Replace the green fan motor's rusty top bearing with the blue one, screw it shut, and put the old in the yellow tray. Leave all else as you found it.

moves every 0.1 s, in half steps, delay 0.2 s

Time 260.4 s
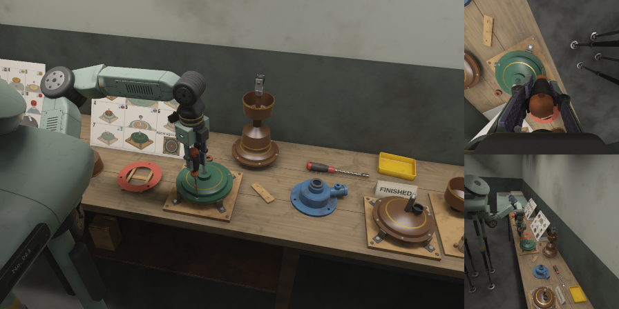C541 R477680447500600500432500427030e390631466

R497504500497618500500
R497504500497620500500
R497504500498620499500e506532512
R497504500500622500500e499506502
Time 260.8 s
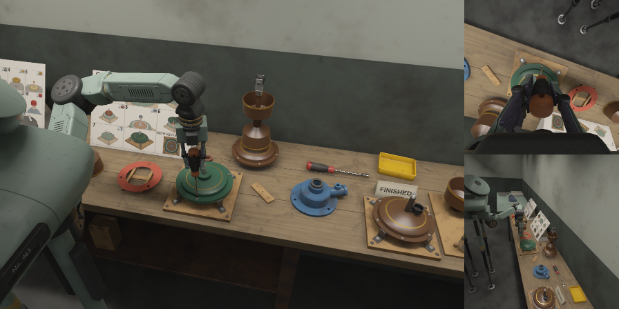C541 R477680446500600500400500499030e392639471

R497504500500620500500e494496498
R497504500499620502500e499506502
R497504503499622502500e497502500
R497504503499620502500e499504502
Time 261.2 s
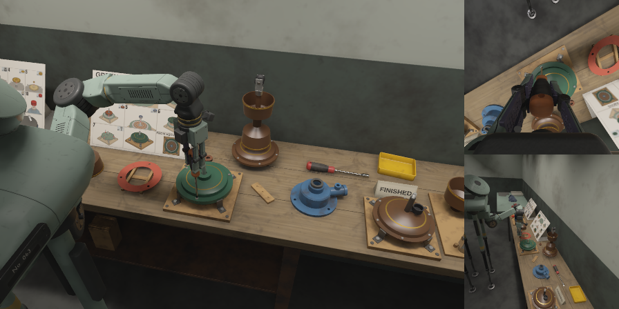C541 R476680447500600500433500574030e392642472

R499504504500620500500e499504502
R499504504500620500500e500500500
R500504503500618500500e502504501
R500504503502620501500e501498498
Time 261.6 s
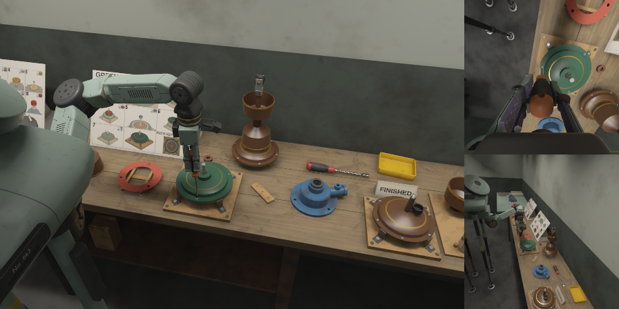C541 R476680447501600500511500599030e392643472

R502504504502622501500e504502501
R502504504500620500500e503500500
R503504503500622500500e501496498
R503502503500620500500e504502501
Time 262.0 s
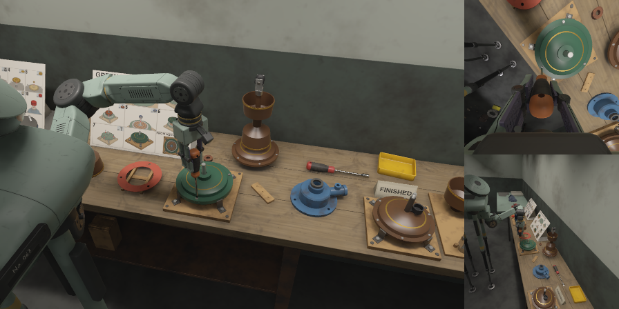C541 R476680448500600500581500559030e392643472

R504502501500620500500e503498500
R503502500501620498500e507508503
R503502497501620498500e504502501
R504502498501610498500e507510503
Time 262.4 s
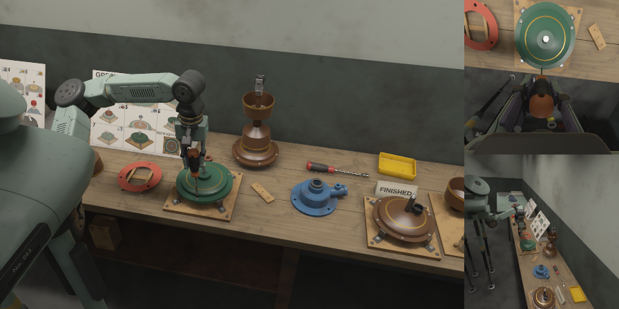C541 R477680448500600499598500479030e393643472

R503502500500572500500
R502502501500528500500
hold
hold
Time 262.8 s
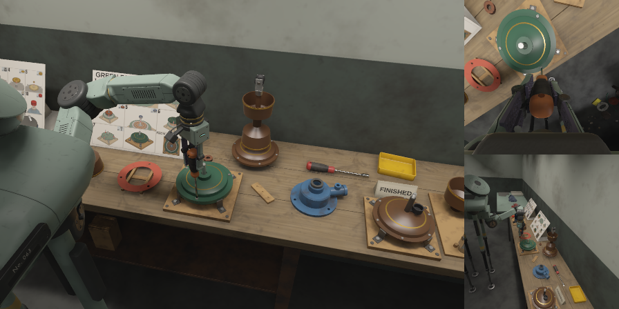C541 R477680448500600500567500426030e394645472

R500496500501482498500
R499492502501458498500
R499490502500422500500
R497494500500392500500
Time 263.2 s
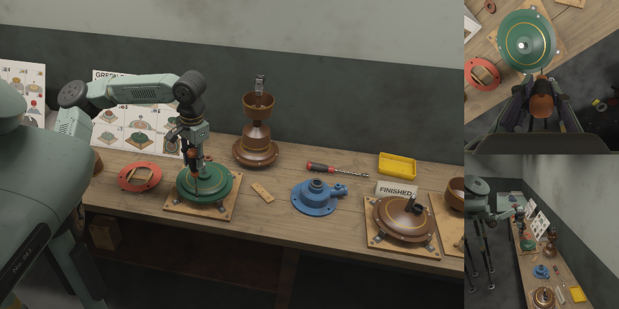C541 R477680448500600500572500431030e394645472

R497498500500378500500
R496500499500378500500e483466483
R496500499500376500500e494492495
R497500500500376500500e497500500
